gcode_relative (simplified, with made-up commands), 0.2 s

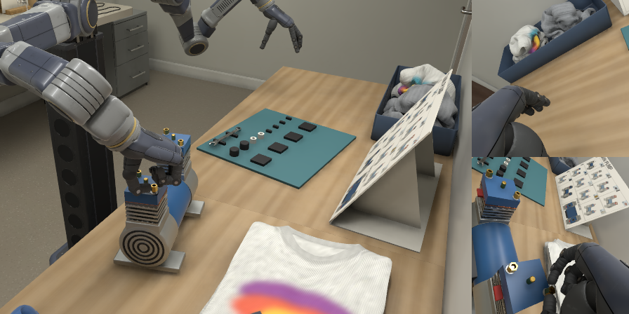R 480 -499 977, 0 0 -100, 50 86 0, 4, tips 16 33 106, 21 61 108, 7 43 70, -10 40 64, -22 40 57. L 374 447 975, 0 0 -100, -97 -26 0, 96, tips 15 12 123, 21 -106 124, 4 -106 125, -13 -107 122, -28 -104 102. Base. Camera 858 -1070 1425, -33 81 -49, 91 40 5

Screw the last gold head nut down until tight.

T1 G91 G1 X0.0 Y0.0 Z0.0 A0.0 B0.0 C0.0 S1.1
T1 M100 (thumb) -5.3 1.2 0.2
T1 M100 (index) 4.5 -3.8 0.2
